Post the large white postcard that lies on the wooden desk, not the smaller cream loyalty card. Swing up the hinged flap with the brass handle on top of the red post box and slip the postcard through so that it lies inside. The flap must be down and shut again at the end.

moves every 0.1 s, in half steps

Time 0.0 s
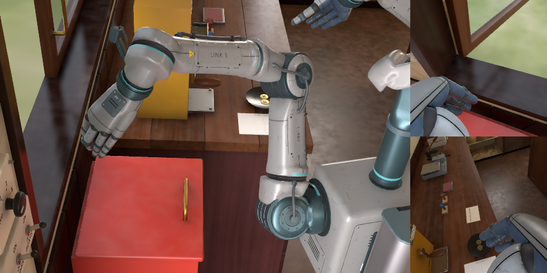C540 R570660562428569508541533585093t515490622i521603619m504605623r487605619l472601598e662673541 L467674467495581558569460561093t515510622i521397619m504395623r487394619l472398598e554660497

hold
R500506500 L500506500
R500520500e500518500 L500520500e500518500
R500536500e500536500 L500536500e500536500
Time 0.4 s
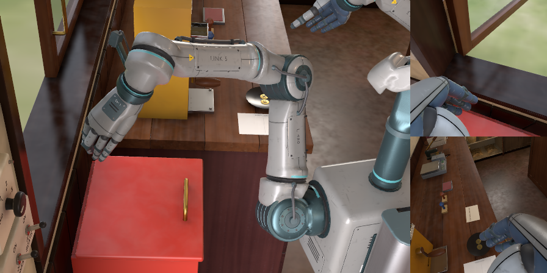C540 R570664562428569508541533585093t515490622i521603619m504605623r487605619l472601598e662675541 L467677467495581558569460561093t515510622i521397619m504395623r487394619l472398598e554662497

R500546500e501546502 L500546500e501544502
R500550500e502546503 L500550500e502544503
R500546500e501544502 L500546500e501544502
R500536500e498538497 L500536500e499540498
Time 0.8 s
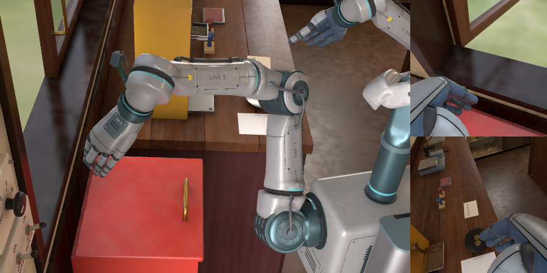C540 R570674562428569508541533585093t515490622i521603619m504605623r487605619l472601598e663684541 L467687467495581558569460561093t515510622i521397619m504395623r487394619l472398598e554671498

R500522500e495528493 L500522500e498532494
L500506500
hold
hold
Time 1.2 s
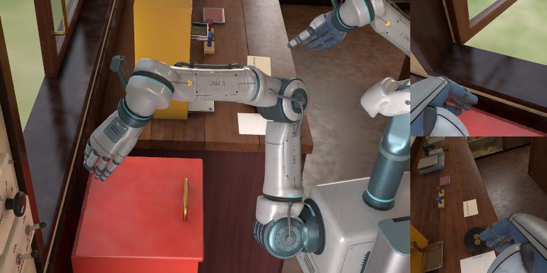C540 R570675562428569508541533585093t515490622i521603619m504605623r487605619l472601598e662688540 L467689467495581558569460561093t515510622i521397619m504395623r487394619l472398598e554675497

hold
hold
Le491506508
Le478514520
Le468520527
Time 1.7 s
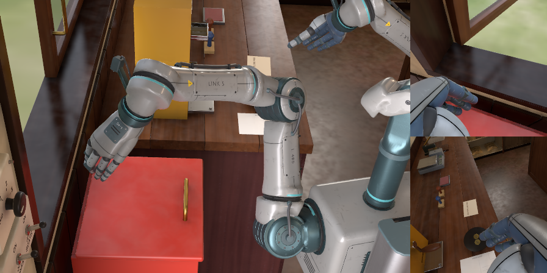C540 R570675562428569508541533585093t515490622i521603619m504605623r487605619l472601598e662688541 L467689467495581558569460561093t515510622i521397619m504395623r487394619l472398598e552677499

Lt500499500i500501500m500501500r500501500l500501500e465522527
R500504500502498499500 L501502497500502500500t500488500i500511503m500512500r500512500l500508504e473516517
R501508502506494498500 L504502492500504500500e486506505
R504518502511488495500 L509504484497510499500t500489500m500512500r500511500
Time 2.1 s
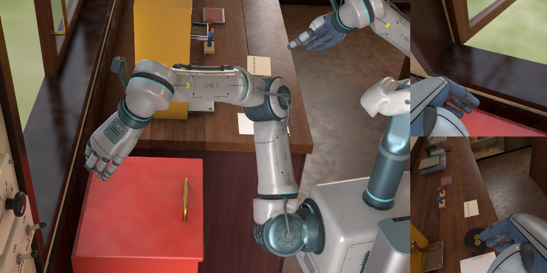C540 R570676562428569508539530587093t515490622i521603619m504605623r487605619l472601598e663689541 L467689467496581558570461560082t515501622i521405621m504404623r488404620l472404601e546680503

R506530505517482493500 L513504476494516499500t500488500i500509502m500511500r500510500l500505502
R506538508520478491500 L518508466492520498500t500495500i500510501m500501500r500509500l501508503
R506542508522474490500 L520510459492524498500t501479499i499519501m500504500
R507542507524474489500 L522510458491526497500t500499500i500504500m500504500l500503501e489490484
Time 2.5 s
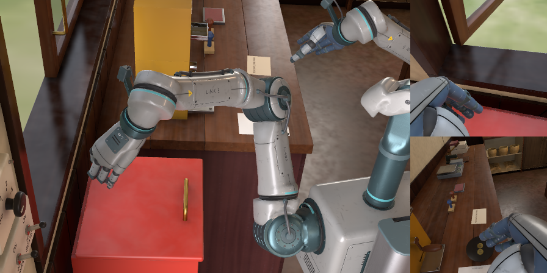C540 R571684563432573507526515595093t515490622i521603619m504605623r487605619l472601598e669695546 L471691460505584554577463551061t515490622i521417623m504410623r488414620l472412605e546678499

R507542507525474490500 L522510458489526498500t500501500m500505500l500501500e487492485
R505544507525474490500 L523512460490526500500t499505500l500501500e491492484
R506544508522474490500 L525512463490526500500t501486498i500507500m500504499e494494485
R507542507524474489500 L528514473491526501500t500499500i500499500m500501500l500499500e499498496
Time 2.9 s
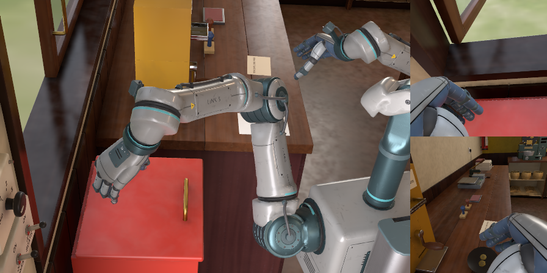C540 R573694565436576508507495600093t515490622i521603619m504605623r487605619l472602598e675703549 L477693451515588545586466538055t515487622i521418623m504416623r488415620l473414605e544676496

R507544507524472489500 L529516490491526504500l500501501
R506544508523474491500 L533518506490526507500
R506544508523474491500 L538522520490526510500t500504500
R506552505525476487500 L539524529491526511500
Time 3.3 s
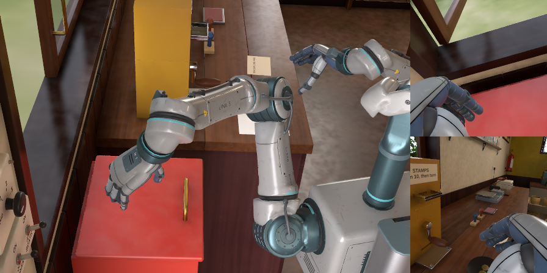C540 R574703566440580510486477596093t515490622i521603619m504605623r487605619l472602598e683712551 L484698451519592535594473522057t515488622i521416623m504416623r488415620l473415605e548678500

R506562501526480485500e524538503 L538522530492524510500e533524538
R503574498525486483500e521534502 L539522529492524510500e532526536
R503586493527490479500e517524500 L540524530492524510500e532528536
R503594491527492476500e513518498 L540524530491524511500e532530536
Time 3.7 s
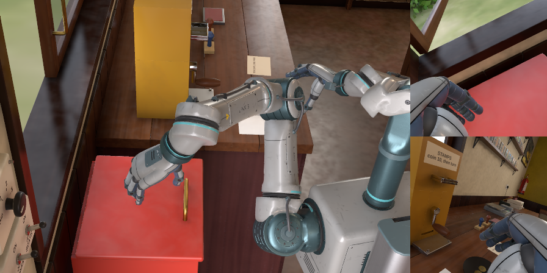C540 R575719566450584520471462587093t515490622i521603619m504605623r487605619l472602598e688719552 L493703457516595526598482506058t515489622i521416623m504416623r488415620l473415605e555684508

R503596491527494476500e509516499 L539522529491524511500e536530531
R500594490526494477500e504514502 L537520528492524510500e539528524
R502590489524494479500e499512503 L531520524496520508500e529526521
R502572492522494482500 L524516517496516505500e514524520
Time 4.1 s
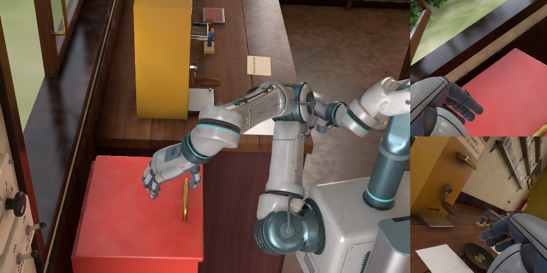C540 R576740565463586535459451577093t515490622i521603619m504605623r487605619l472602598e688722552 L500708463512598518599490490058t515489622i521416623m504416623r488415620l473415605e563690515

R501548494514496488500 L515510511497510502500e503518515
R501528497507498493500 L507504507498504501500e500510510
hold
hold
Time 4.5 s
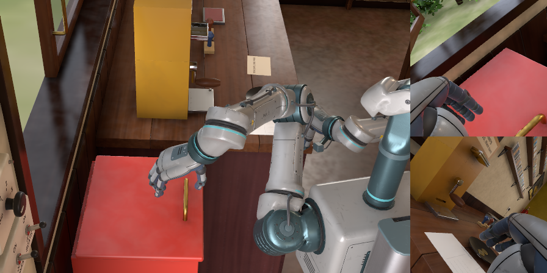C540 R577747564468585541454448572093t515490622i521603619m504605623r487605619l472602598e688723552 L502709465511598515599491486058t515489622i521416623m504416623r488415620l473415605e563693517

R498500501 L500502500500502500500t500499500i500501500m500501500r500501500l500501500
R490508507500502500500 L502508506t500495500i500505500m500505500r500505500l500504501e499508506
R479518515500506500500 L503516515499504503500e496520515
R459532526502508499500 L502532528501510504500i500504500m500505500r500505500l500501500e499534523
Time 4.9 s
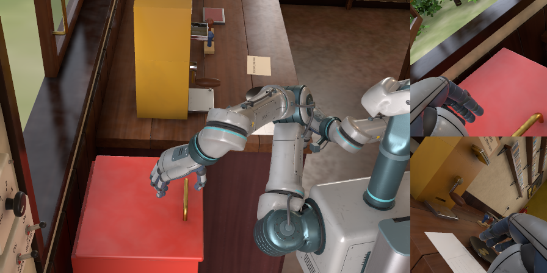C540 R575749566468585541456448573093t515490622i521603619m504605623r487605619l472602598e685723554 L503711466510598515598492484051t515486622i521420623m504420623r488419620l473418606e563695518

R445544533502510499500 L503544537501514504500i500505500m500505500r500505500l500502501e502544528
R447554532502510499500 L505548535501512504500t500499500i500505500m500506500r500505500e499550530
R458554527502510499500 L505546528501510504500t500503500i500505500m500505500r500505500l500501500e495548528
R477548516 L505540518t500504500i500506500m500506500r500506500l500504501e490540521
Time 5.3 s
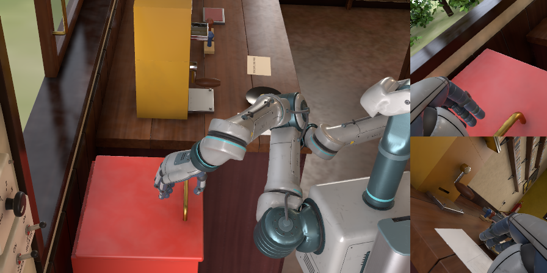C540 R564759572473585545461448576093t515490622i521603619m504605623r487605619l472602598e671725558 L504721473508599514597496475044t515484622i521425623m504426623r488424620l473419607e562705525

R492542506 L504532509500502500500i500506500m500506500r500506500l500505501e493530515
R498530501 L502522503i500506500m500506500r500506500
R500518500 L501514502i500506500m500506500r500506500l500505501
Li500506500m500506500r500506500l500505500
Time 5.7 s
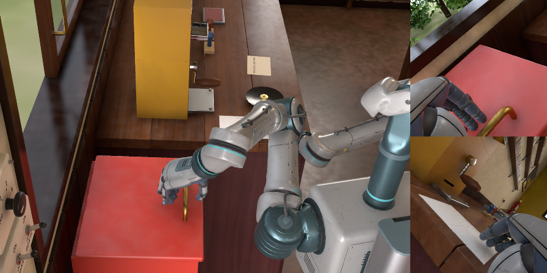C540 R563766573473585545461448576093t515490622i521603619m504605623r487605619l472602598e669728559 L504726475508599514597496474040t515487622i521432623m504433623r488432620l473425608e562710527

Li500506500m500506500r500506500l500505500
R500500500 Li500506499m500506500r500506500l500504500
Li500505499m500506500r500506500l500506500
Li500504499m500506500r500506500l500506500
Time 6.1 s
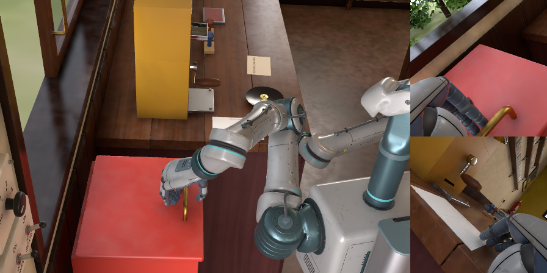C540 R563766573473585545461448576093t515490622i521603619m504605623r487605619l472602598e669728559 L504726475508599514597496474033t515488622i521440622m504441623r488439620l473431608e562710527

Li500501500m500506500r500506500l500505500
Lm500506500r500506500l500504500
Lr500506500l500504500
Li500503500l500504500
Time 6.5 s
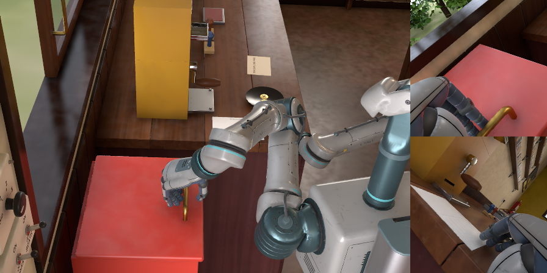C540 R563766573473585545461448576093t515490622i521603619m504605623r487605619l472602598e669728559 L504726475508599514597496474029t515488622i521441622m504448623r488446620l473437608e562710527

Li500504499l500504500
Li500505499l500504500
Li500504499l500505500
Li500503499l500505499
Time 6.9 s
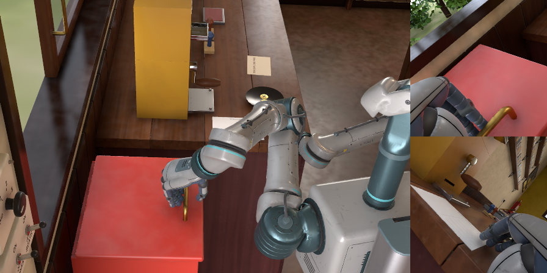C540 R563766573473585545461448576093t515490622i521603619m504605623r487605619l472602598e669728559 L504726475508599514597496474026t515488622i521445621m504448623r488449620l473442608e562710527

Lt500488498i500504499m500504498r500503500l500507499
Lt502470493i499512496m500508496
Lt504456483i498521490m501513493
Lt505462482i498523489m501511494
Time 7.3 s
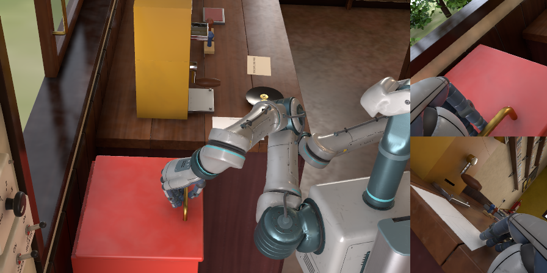C540 R563766573473585545461448576093t515490622i521603619m504605623r487605619l472602598e669728559 L504726475508599514597496474002t516468619i521448620m504454620r488451620l473449606e562710527

L503498501t504467482i497527485m502512494r500501500l500501500
R502496499 L500492500t504467481i497528484l500501500
R500490500 L496478501501500494500t504466481i497529483m501512494
R497484499 L491456501501502487500t504464479
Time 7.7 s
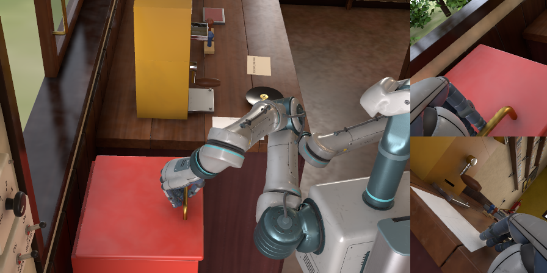C540 R563766573473585545461448576093t515490622i521603619m504605623r487605619l472602598e669728559 L503725475510598514597494475000t517466619i521450620m504457620r488452620l473450606e561709526

R487476495 L480430499501502480500t504463478i497526485m501509495e484436470
R472476490 L470410499500500476500e477422455
R452484487500498500500 L458406500501500473500e476416444
R441492482500496500500 L448412499500500471500
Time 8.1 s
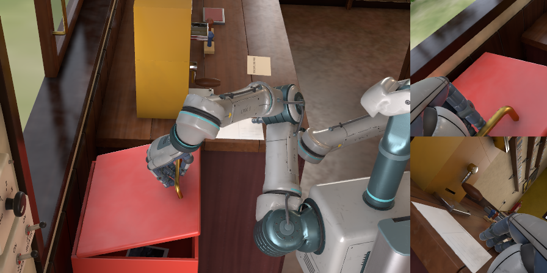C540 R556761571473585545461448576093t515490622i521603619m504605623r487605619l472602598e662725559 L498708475527595515594477474000t517465619i521449620m505457621r488452620l473450606e557693517

R439502482499492498500 L441420499500500471500
R448512485497492499500e455516502 L436424498501502473500
R466522489498494501500 L428430498502502474500e459428395
R484524494 L434442499501500477500
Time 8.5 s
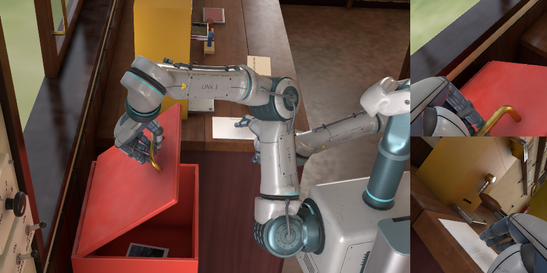C540 R545763568471586542457449574093t515490622i521603619m504605623r487605619l472602598e653727559 L485692474547587514587457474000t518464619i521449620m505457621r488452620l473450606e549676498

R494520499 L451458500501500484500
R500512500 L471472500502500492500t503466479i496528484m501510494
hold
L500490500
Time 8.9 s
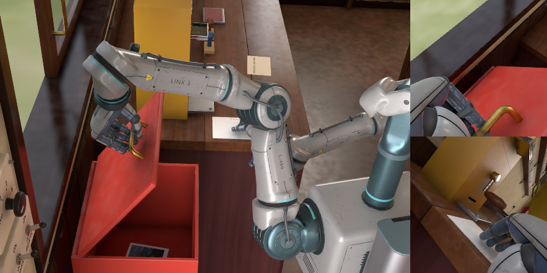C540 R544766568471586542457449574093t515490622i521603619m504605623r487605619l472602598e652728560 L477687474555582516582449474000t518464619i521449620m505457621r488452620l473450606e543671485

R503500501
hold
hold
R503502501
R504502495
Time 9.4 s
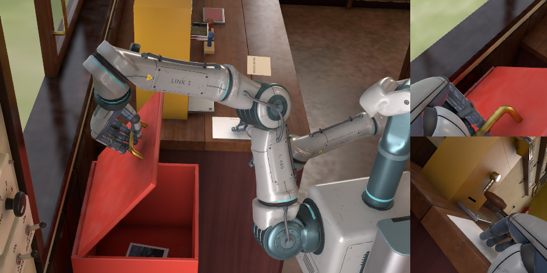C540 R544767568471586542457449574093t515490622i521603619m504606623r487605619l472602598e652728559 L477687474555582516583450474000t518463619i522449620m505457621r488452620l473450606e543671486

R504502485
R503502469
R503502452
R504502446m500497501 Lt502467479m501510493
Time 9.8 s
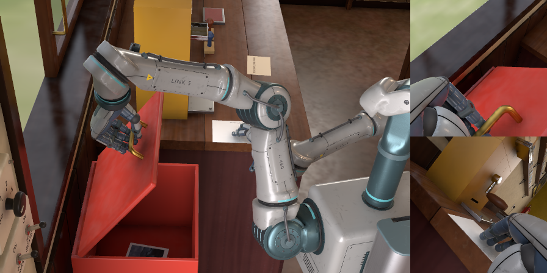C540 R544767561471586542457448574093t515490622i521603619m504607622r487605619l472602598e649726559 L477687474555582516583450474000t518463619i522449620m505457621r488452620l473450606e543671486

R504502456
R505502472m500496501
R504500488
Rm500495501
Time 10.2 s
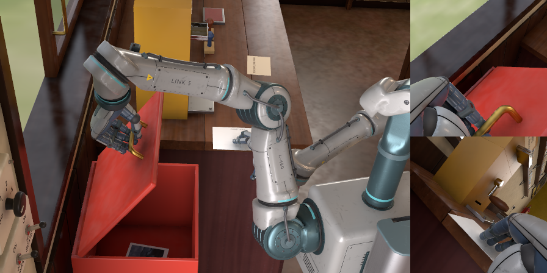C540 R545767555471585543457448574093t515490622i521604619m504608622r487606619l472602598e646723558 L477687474555582516583450474000t518463619i522449620m505457621r488452620l473450606e543671486

Rm501494501
hold
R503494501t500510500i500492503m500497501r500490500l500493503
R503476501t500512500i500489503m500498500r500488500l500492504
R503468501503500501500t500512500i500489503m500499500r500489500
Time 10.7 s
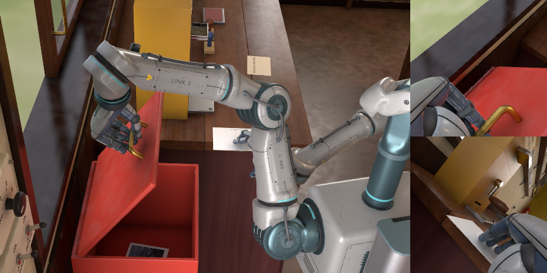C540 R545765555471586542457449574089t515498622i521597621m504605623r488598620l472596601e646722558 L477687474555582516583450474000t518463619i522449620m505457621r488452620l473450606e543671486

R501478502509500503500t500511500i500489502r500490499l500497502
R500494500517502507500t500512500i500491501r500489500l501495502e488490496
R498502501524506513500t500510500i500492501r500489500l501494502
R497504502530506516500t500507500i500494500r500495500l501492503
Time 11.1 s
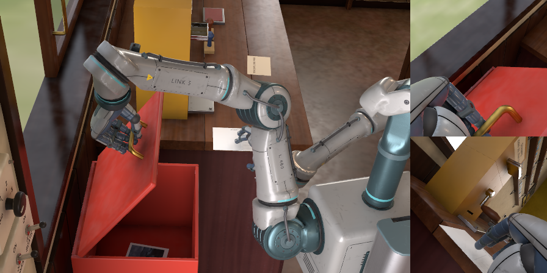C540 R544762555467579553461438568069t515511622i521585623m504605623r488585620l472590604e643719556 L477687474555582516583450474000t518463619i522449620m505457621r488452620l473450606e543671486

R497504502534506518500t500499500i500498500m500498500r500504500l500499500 Lt501467479
R497504502534508518500t501510499i500492500m500493501
R497506502533508516500t500497500i500498500m500491500r500497500l500497501
R496506505535508515500t500498500i500499500m500488500r500495500l500496501e435474462
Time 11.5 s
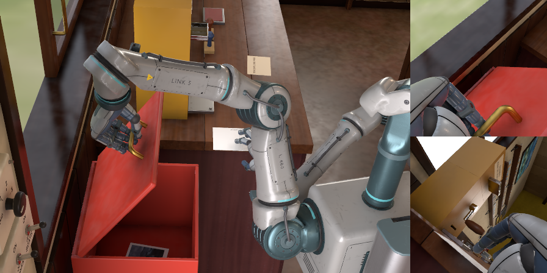C540 R542763556462558572473419552057t516517622i521579623m504599623r488587620l472588605e631712550 L477687474555582516583450474000t517463619i522449620m505457621r488452620l473450606e543671486

R496506505533508516500t499496500m500489500l500496501
R496504505529506514500m500488500r500498500l500497501
R497502507521504510500t500501500m500489500
R501500509512502506500t500502500m500495500
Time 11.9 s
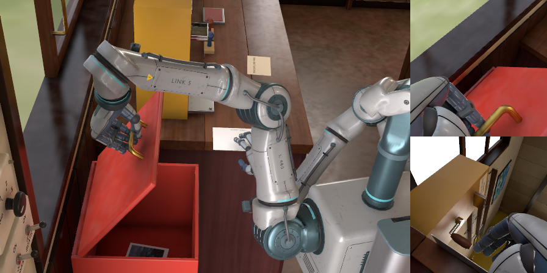C540 R541763558460537584484407534055t515513622i521580623m504585623r488582620l472583606e618708541 L477687474555582516583450474000t517463619i522449620m505457621r488452620l473450606e543671486

Rt500502500i500499500m500499500
Rt501520496i499489499m500495499
Rt500503500i500499500m500498500
Rt500497500i500503500
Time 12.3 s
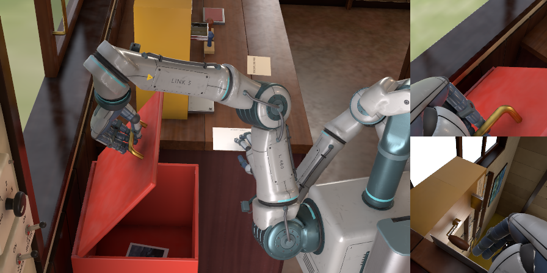C540 R541763559460535584485406532038t515525620i521574623m504580623r488582620l472583606e617708540 L477687474555582516583450474000t517463619i522449620m505457621r488452620l473450606e543671486

hold
hold
R506500501
R506500501500502500500
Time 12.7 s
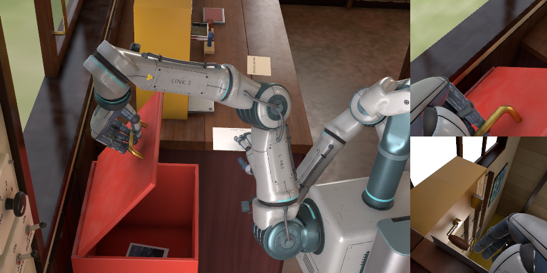C540 R541763559460536584485407532051t515515622i521581623m504581623r488582620l472583606e617708540 L477687474555582516583450474000t517463619i522449620m505457621r488452620l473450606e543671486

R504500499
hold
hold
Rt500503500i500497500m500497500r500496500l500496501
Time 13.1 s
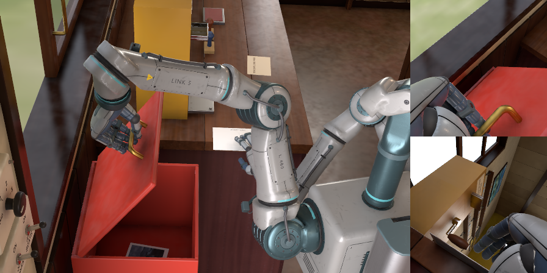C540 R541763559461536585485407532051t515515622i521581623m504581623r488581620l472582606e617708540 L477687474555582516583450474000t517463619i522449620m505457621r488452620l473450606e543671486

Rt500518501i501491501m499489501r500490500l500491502
Rt502533496i501483499m499486499
Rt504536492i501480497m500481494
Rt504528491i499480496m501481493 Lt500467480m501511493
